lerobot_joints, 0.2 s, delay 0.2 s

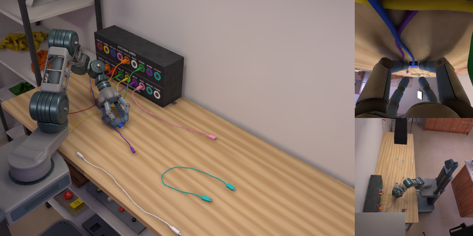R joints -23 -10 43 109 62 53 48, 496 4 31, -19 -76 -63, 58 -60 55, 41, tips 0 -29 157, 29 0 157, 0 30 157, -30 0 157. Torso joints 576. Base. Camera -324 -940 1026, 63 48 -62, 64 -77 5
{"j1.pos": -23.0, "j2.pos": -9.9, "j3.pos": 43.1, "j4.pos": 108.5, "j5.pos": 62.3, "j6.pos": 53.3, "j7.pos": 48.1, "grip.pos": 26, "thumb_x.pos": 0.0, "thumb_y.pos": -29.4, "thumb_z.pos": 157.2, "index_x.pos": 29.1, "index_y.pos": 0.0, "index_z.pos": 157.3, "middle_x.pos": 0.0, "middle_y.pos": 30.5, "middle_z.pos": 157.0, "ring_x.pos": -30.3, "ring_y.pos": 0.0, "ring_z.pos": 157.2, "t1.pos": 575.7, "forward.pos": 0.0, "left.pos": 0.0, "turn_left.pos": 0.0}

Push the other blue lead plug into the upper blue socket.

{"j1.pos": -23.5, "j2.pos": -10.5, "j3.pos": 41.7, "j4.pos": 111.2, "j5.pos": 60.6, "j6.pos": 51.0, "j7.pos": 49.0, "grip.pos": 29, "thumb_x.pos": 0.0, "thumb_y.pos": -35.2, "thumb_z.pos": 158.5, "index_x.pos": 35.1, "index_y.pos": 0.0, "index_z.pos": 159.3, "middle_x.pos": 0.0, "middle_y.pos": 30.9, "middle_z.pos": 157.1, "ring_x.pos": -30.6, "ring_y.pos": 0.0, "ring_z.pos": 157.4, "t1.pos": 575.5, "forward.pos": -0.1, "left.pos": 0.0, "turn_left.pos": 0.0}
